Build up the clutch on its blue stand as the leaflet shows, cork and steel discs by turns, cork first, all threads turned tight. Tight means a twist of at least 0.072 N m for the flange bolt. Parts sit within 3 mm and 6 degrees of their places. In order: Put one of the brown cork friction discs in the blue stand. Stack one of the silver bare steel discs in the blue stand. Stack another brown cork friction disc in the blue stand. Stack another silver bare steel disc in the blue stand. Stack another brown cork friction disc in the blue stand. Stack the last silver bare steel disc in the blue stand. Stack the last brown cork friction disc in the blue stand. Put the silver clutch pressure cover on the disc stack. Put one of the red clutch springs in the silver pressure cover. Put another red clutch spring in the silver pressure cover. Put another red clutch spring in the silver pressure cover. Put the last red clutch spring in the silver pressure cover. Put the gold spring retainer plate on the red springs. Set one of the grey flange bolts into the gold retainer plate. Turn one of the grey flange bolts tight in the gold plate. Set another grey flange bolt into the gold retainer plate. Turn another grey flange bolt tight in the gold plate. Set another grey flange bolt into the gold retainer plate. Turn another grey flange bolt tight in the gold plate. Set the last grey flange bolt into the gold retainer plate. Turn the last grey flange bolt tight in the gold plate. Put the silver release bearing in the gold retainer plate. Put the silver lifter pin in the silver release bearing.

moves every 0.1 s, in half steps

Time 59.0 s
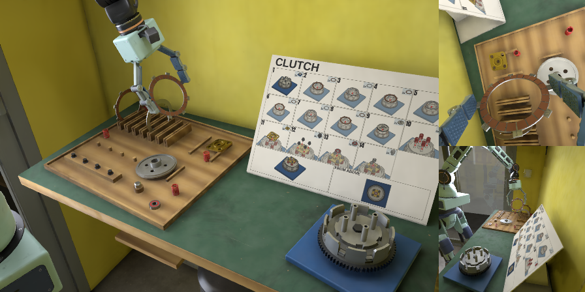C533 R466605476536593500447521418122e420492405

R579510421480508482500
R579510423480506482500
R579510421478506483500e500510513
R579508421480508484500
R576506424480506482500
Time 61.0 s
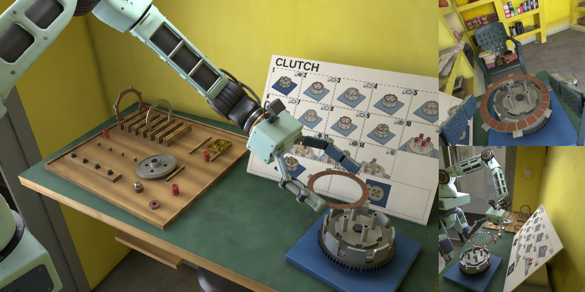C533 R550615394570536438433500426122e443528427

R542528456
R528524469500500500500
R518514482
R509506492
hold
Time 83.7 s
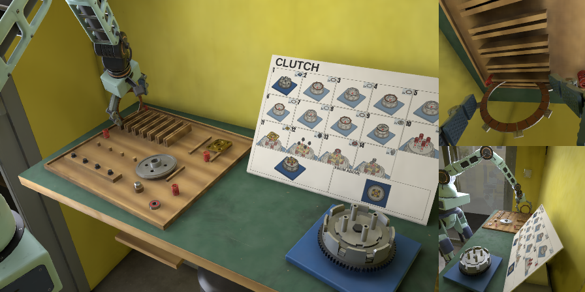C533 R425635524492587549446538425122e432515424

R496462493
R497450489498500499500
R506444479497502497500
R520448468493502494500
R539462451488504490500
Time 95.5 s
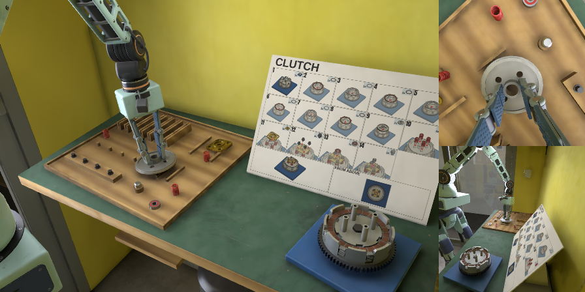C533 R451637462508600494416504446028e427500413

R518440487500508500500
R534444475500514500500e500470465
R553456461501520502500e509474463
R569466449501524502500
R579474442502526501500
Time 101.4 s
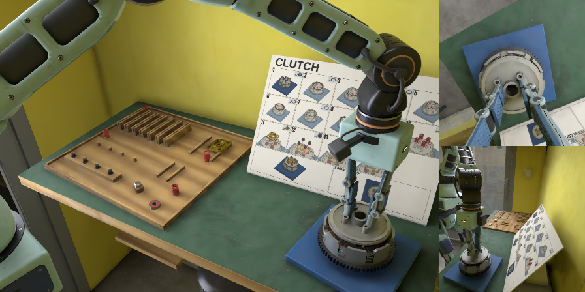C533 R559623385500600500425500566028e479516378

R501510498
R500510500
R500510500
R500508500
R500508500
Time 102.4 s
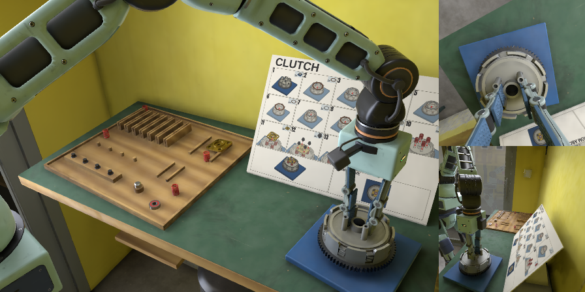C533 R559627385500600500425500566029e480518379

R500504500500500500508
hold
hold
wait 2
R500492500
R500484500
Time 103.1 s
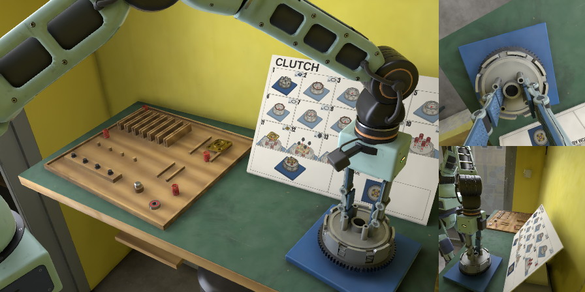C533 R559627385500600500425500566036e480517378

R500474500
R498464499
R493458504
R481460507500498500495
R462472516
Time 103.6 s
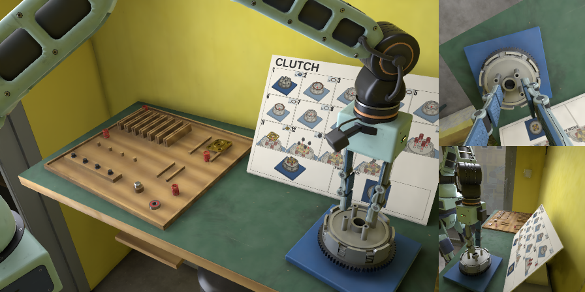C533 R557618386501600500425500566033e476512378

R441486523
R422498531499498502500
R410506536e446454522
R406510537499496502500e444456521
R403510539e446460515
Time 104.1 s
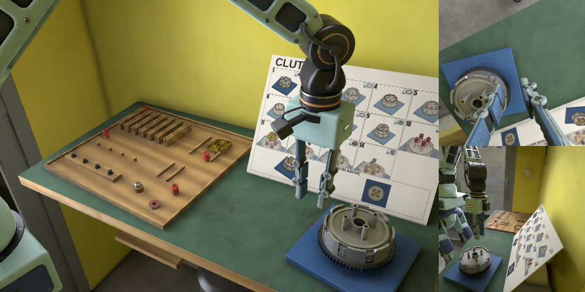C533 R536617394501600500423500564032e463499382

R403512539499498502500e446464513
R403512539499498502500e447468512
R405512541499496502500e449472510
R407512546e453478511
R413512550501498502500e456482514
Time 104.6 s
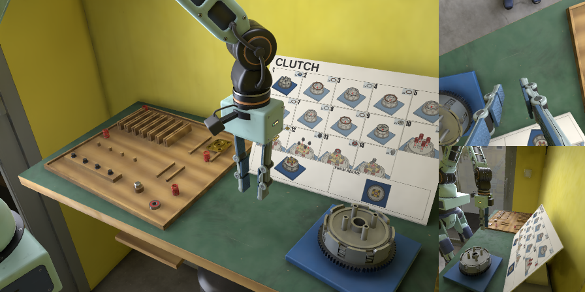C533 R509620405501600500422501562031e448490386

R413512556501496502500
R414512558
R416514559499498502500
R418514559500496500500
R418514561
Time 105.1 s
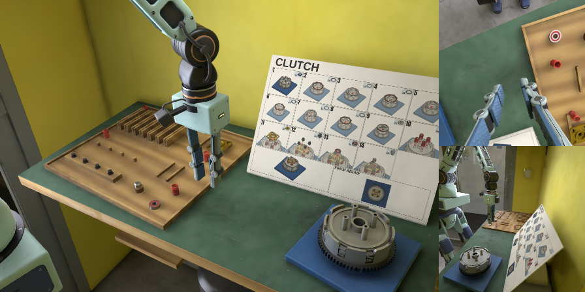C533 R486624421500600500420500560032e437487391

R421518556499498502500
R432526549499498502500
R445532538
R461532528502498501500
R475528516
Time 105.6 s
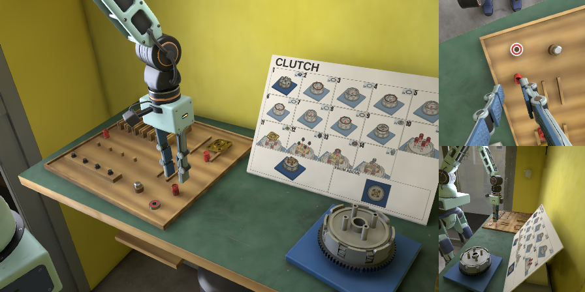C533 R469631433500600500419500558032e431490399

R488520507
R495510503
hold
R500500500
hold
hold
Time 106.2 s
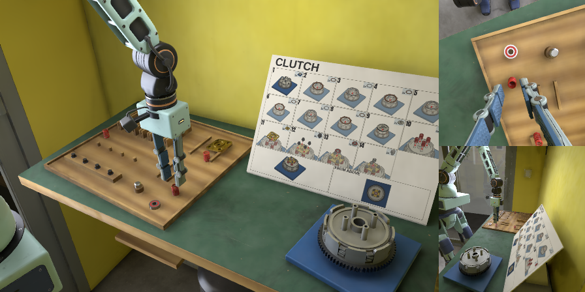C533 R467634434500600500419500558032e431491400

R500504500
R500510500
R500516500
R500520500
R500520500
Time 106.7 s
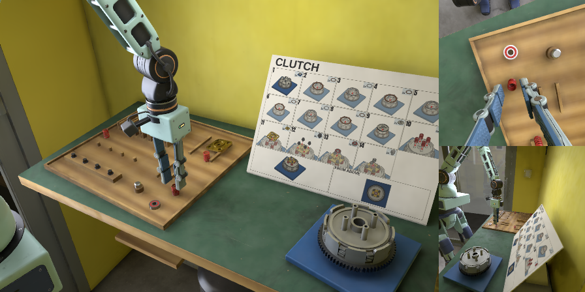C533 R467637434500600500419500558032e433493402

R500518500
R500512500
R500508500
hold
hold
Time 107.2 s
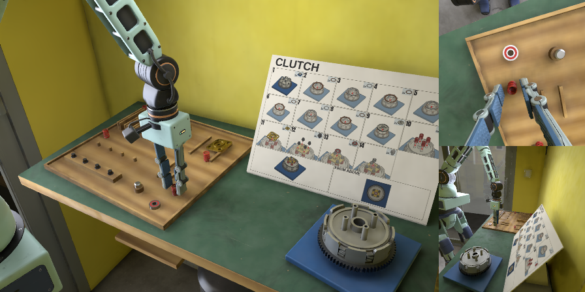C533 R467640434500600500419500558031e434495403

R500500500500500500479
hold
hold
hold
hold
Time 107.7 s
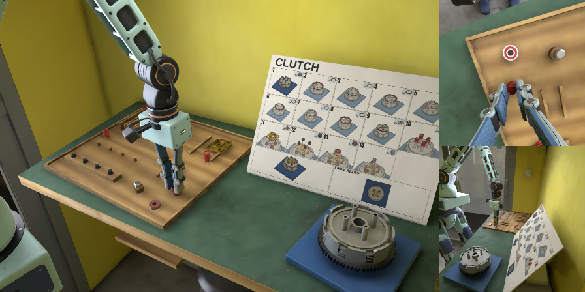C533 R467640434500600500419500558016e434495404

hold
R500500500500500500494
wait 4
R500490500
R500478500
R502460499
R507448496500502500500
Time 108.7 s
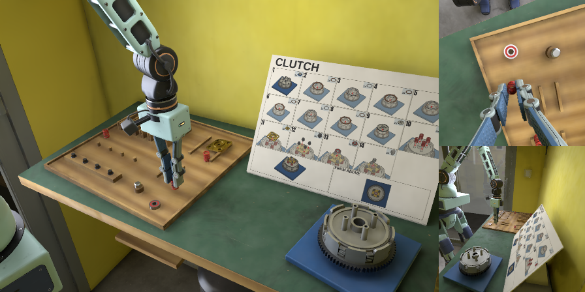C533 R467634434500600500419500558016e432492401

R522440490500506500500
R537442482499508502500
R561452470499514502500
R578462462500518500500
R586470456498518499500
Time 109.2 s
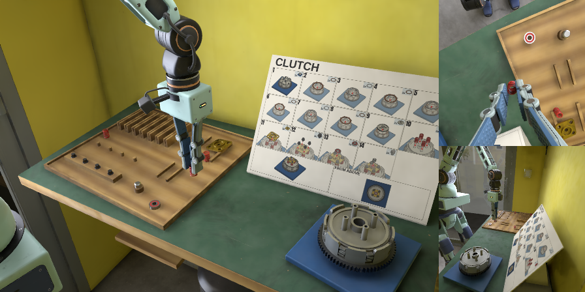C533 R482620426499600501426499568016e433487392

R590472455498518499500e525506493
R592472456500520500500
R590472455501520498500
R591472453499520498500
R593474454498520499500
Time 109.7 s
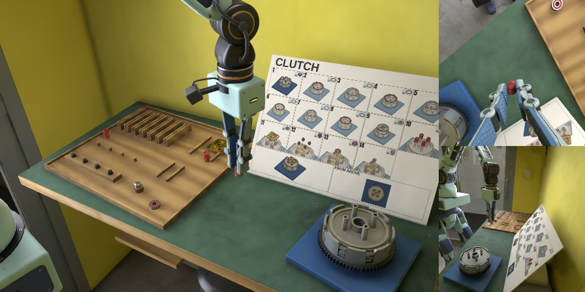C533 R507613414499600500440500580016e442489389

R593478454500520500500
R593480452501522498500
R593486452501520498500
R595492453500520500500
R594496455500520500500
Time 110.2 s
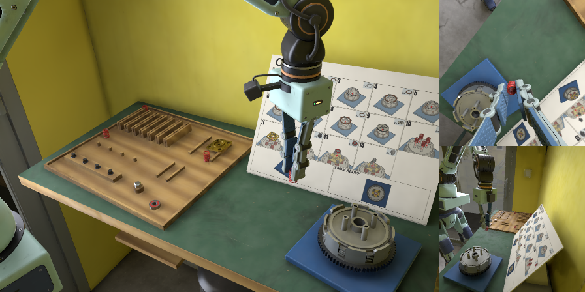C533 R531609403498600500455499589016e456496387

R593496454499520498500
R593496452499520498500
R593500452501520498500
R588506457501518498500
R575514464501514498500
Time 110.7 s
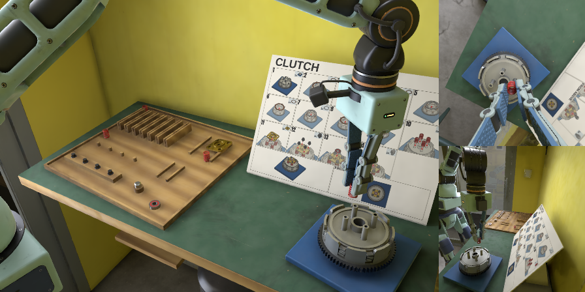C533 R558609389498600500474500596016e474511383

R556520473501510498500
R539526480501506498500
R522522490
R511516497
hold
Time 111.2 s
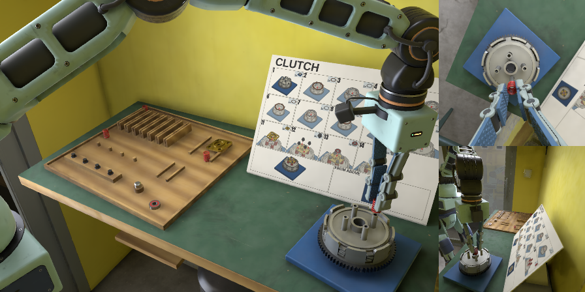C533 R566614386499600500477500597016e482521380

hold
hold
hold
R498502499
hold
R500504500
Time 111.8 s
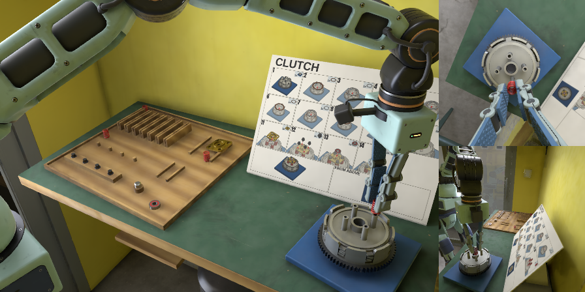C533 R565614386499600500477500597016e481521380

R500506500
hold
hold
hold
hold
R500502500
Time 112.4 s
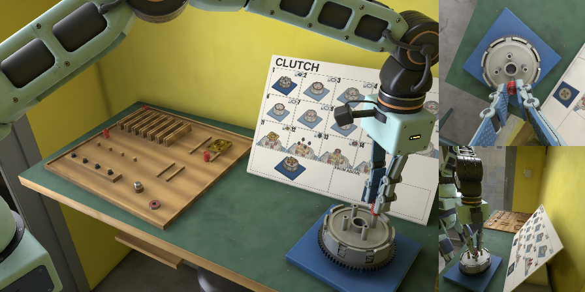C533 R565615386499600500477500597016e482521380

R502504501
R500508500
R500510500
R500512500
R500512500
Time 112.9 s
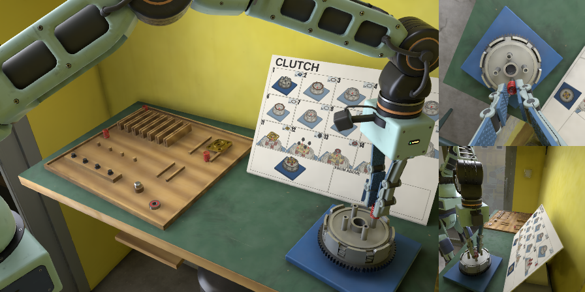C533 R565618386499600500477500597016e482522381

R500512500
R500510500
R500510500e498504508
R500510500
R500512500
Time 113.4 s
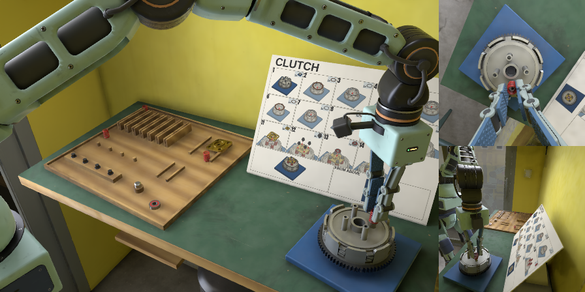C533 R565621386499600500477500597016e482523381

R500512500
R500510500
R500510500
R500510500
R500508500
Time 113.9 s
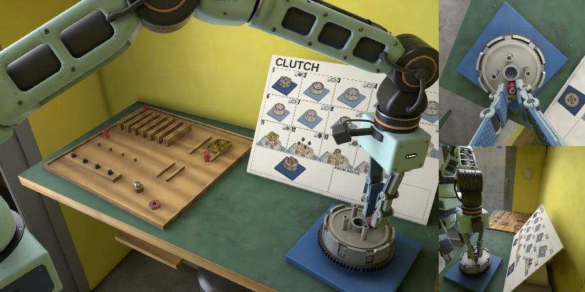C533 R565624385499600500477500597016e483524382

hold
hold
R500502500500502500510
R500502500500502500508
hold
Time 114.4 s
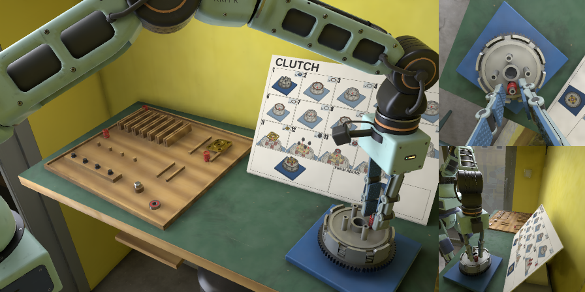C533 R565624385499600500478500598024e483525382

hold
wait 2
R500492500
R499484502
R496474505500498500500
R491468510500496500507
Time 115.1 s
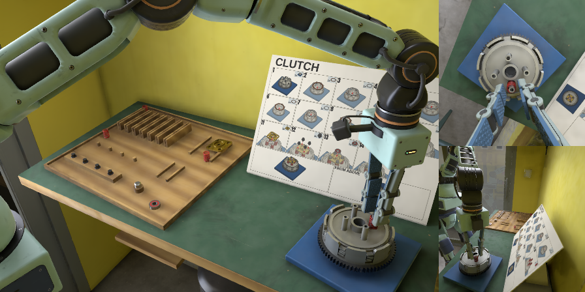C533 R565621386499600500478500597024e482523382

R477470522500494500500
R462480537500490500500
R446492555500484500500
R437504567500482500500
R428510575500480500500
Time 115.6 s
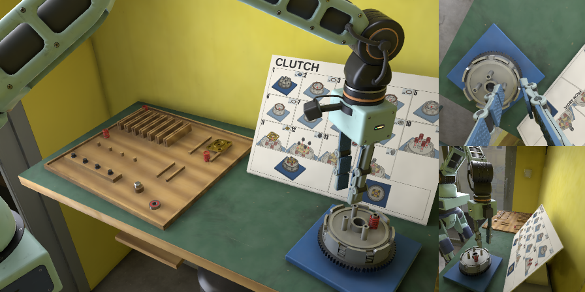C533 R553617398500600501466499594031e473513387

R429510573500480500500
R426510576499480502500
R426510576499480502500e454480537
R428510575500480500500
R428510575500480500500
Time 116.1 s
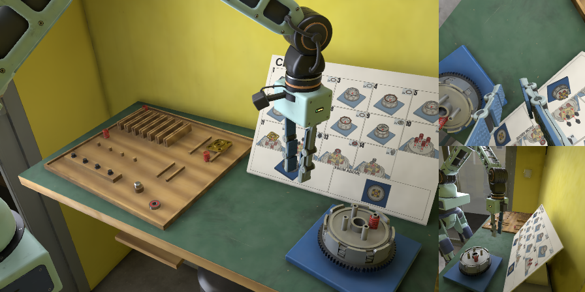C533 R533620418500600500449500586031e460506397

R428512575499478502500
R428512575499478502500
R428510577500480500500
R428510575500480500500
R428510575500480500500
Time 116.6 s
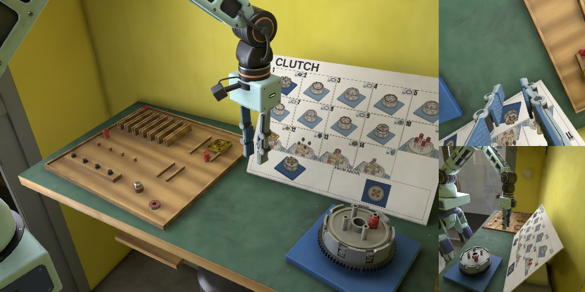C533 R513623439500600500433500574031e450503404

R428510575500480500500
R426510576502480501500
R428514575501480502500
R434518568499482502500
R440524564500484500500e472518533
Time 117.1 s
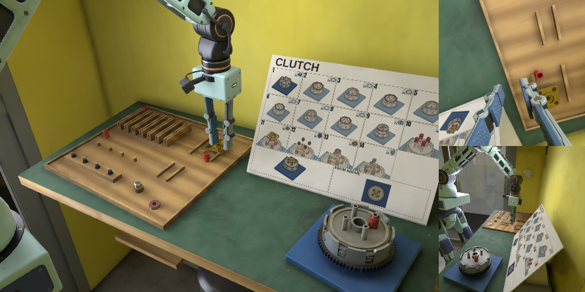C533 R493626459500600500420500560031e441505411

R452530551500488500500e476520531
R465532534500494500500
R479528521502498501500
R490520512
R497510503
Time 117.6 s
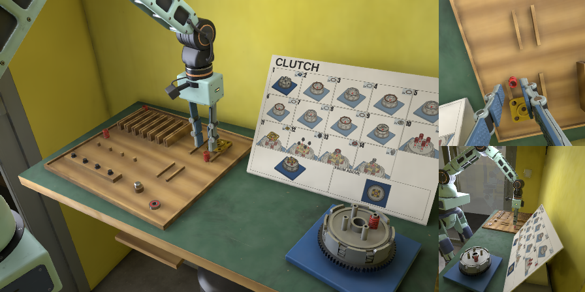C533 R485634468500600500417500556031e438510417

hold
hold
hold
R500504500
R499510502
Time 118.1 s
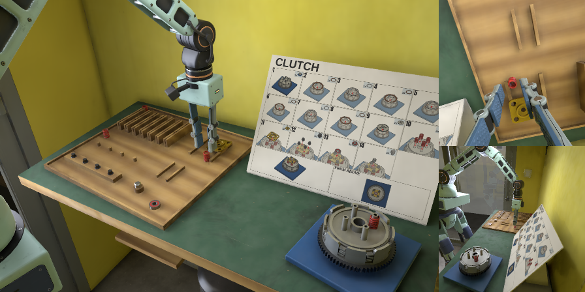C533 R485634468500600500417500556031e438510417

R499516502
R501520502
R500520500
R500518500
R500512500
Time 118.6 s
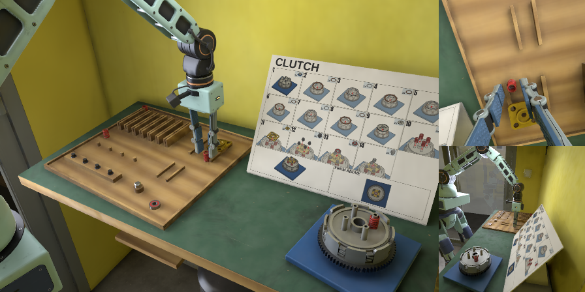C533 R485639468500600500417500556031e439513419

R500508500
hold
hold
R500500500500498500479
hold
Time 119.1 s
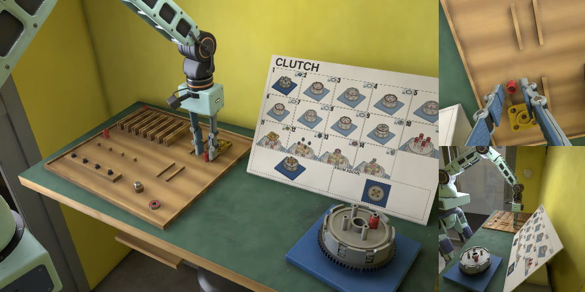C533 R485640468500600500417500555031e439513419

R500500500500500500500
hold
hold
hold
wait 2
R500490500
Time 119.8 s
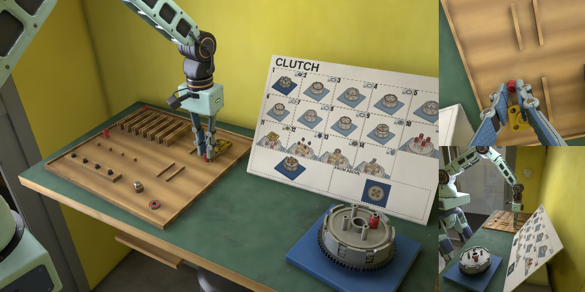C533 R485640468500600500417500555016e439513419

R500478500
R501460498
R504446495500502500500
R513440483500506500500
R526442468499508502500
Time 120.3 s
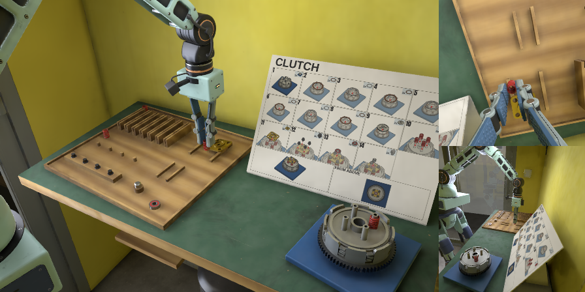C533 R486629466500600501418500557016e437506415

R542452450499514502500
R552462436500518500500
R559470427500520500500
R562472422498522499500
R562472422498522499500
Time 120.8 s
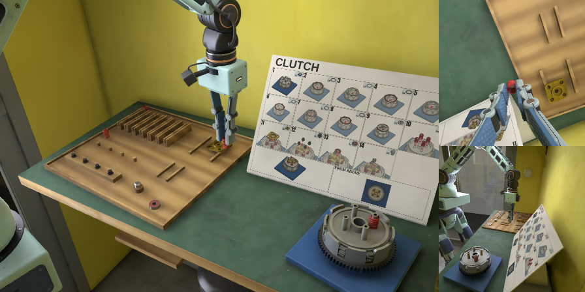C533 R500618449500600501428499570016e442499405

R560472422500520500500e519488472
R562472422500520500500
R563472420498522501500
R564476423498522499500
R565480421500522500500
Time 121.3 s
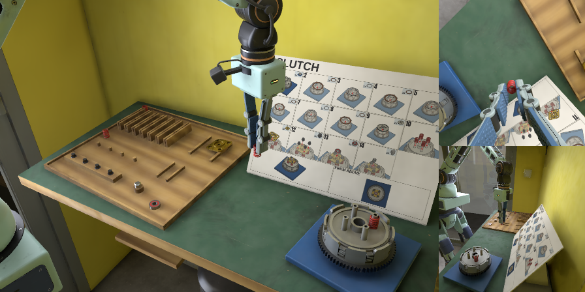C533 R517611428500600500444499583016e448497397

R565486421500522500500
R563492418500520500500
R563496420498520499500
R566496417498522499500
R565498421501522498500
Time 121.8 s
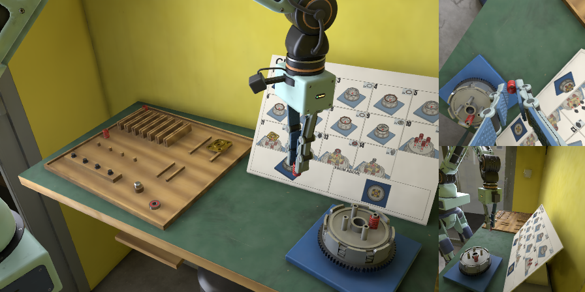C533 R535608406499600500462500592016e459500390

R563500420501520498500
R559504427501518498500
R552512436500516500500e540530485
R539520453500510500500
R525524470499506498500
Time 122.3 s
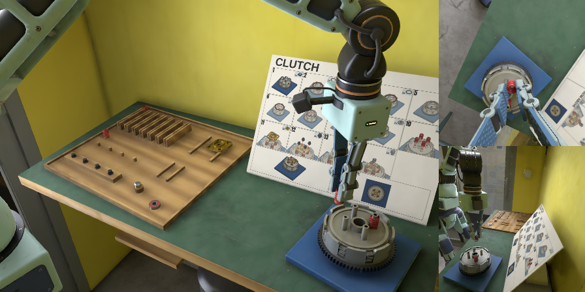C533 R550611387499600501477499597016e470507384

R514522481
R507516492
R503508497
hold
hold
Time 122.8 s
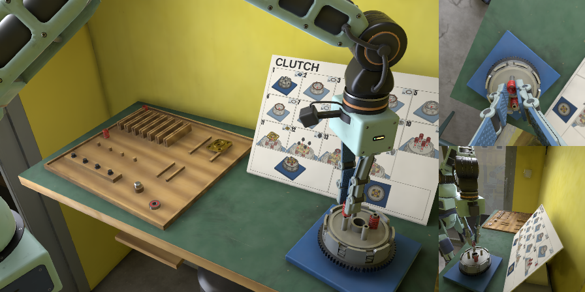C533 R552614385500600500478500598016e472509384

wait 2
R499502502
R499504502
R500506500
R500508500
R500510500
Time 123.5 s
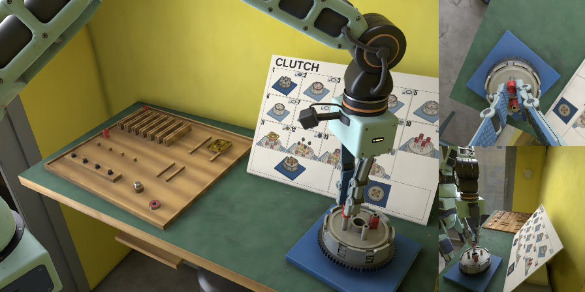C533 R552616385500600500478500598016e472509384

R500512500
R500512500
R500512500
R500510500
R500510500
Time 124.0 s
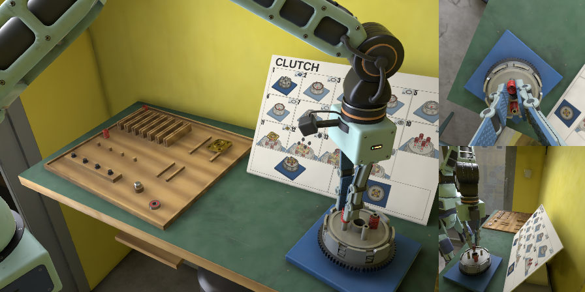C533 R552619385500600500478500598016e473510384

R498510499
R498512499
R499510502
R502510501
R500510500
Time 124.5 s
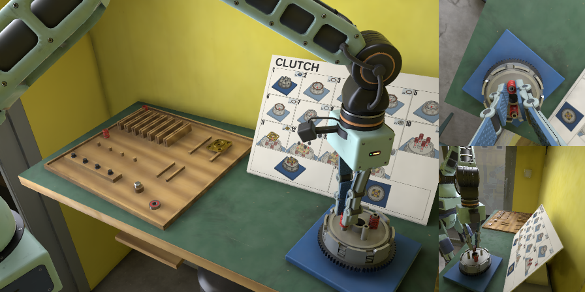C533 R552622385500600500478500598016e474512384

R500510500
R500510500
R500510500
hold
hold
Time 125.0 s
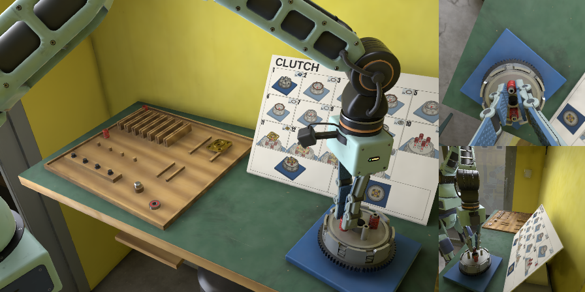C533 R552624385500600500478500598016e474513385

R500502500500500500510
R500502500499500502509
hold
hold
hold
hold
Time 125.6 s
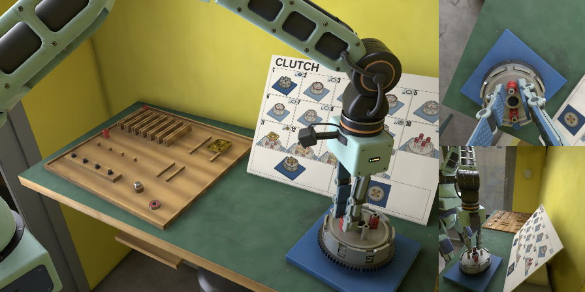C533 R552624385499600500478500598025e475513385

R500494500
R500484500
R495474503
R488468507500496500506
R470470518500492500500
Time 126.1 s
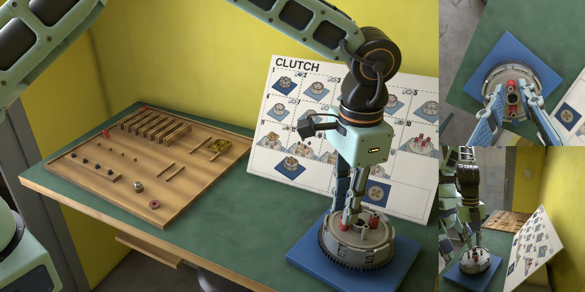C533 R551619386500600500477500597027e472510384

R450478529500488500500
R431488543500484500500
R417498551500480500500
R410504553500478500500
R409506555499478502500e443466517
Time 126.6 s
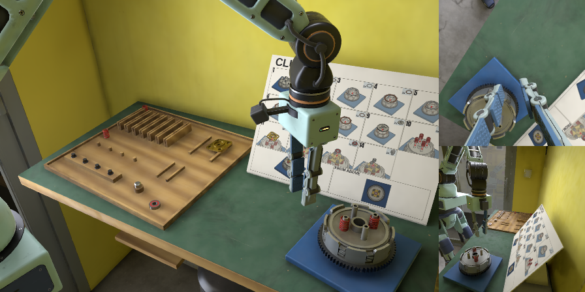C533 R532616397501600501462500592031e458498387

R409506555499478502500e445472517
R409506557499478502500
R407506554499478502500
R407506554499478502500
R407506554499478502500
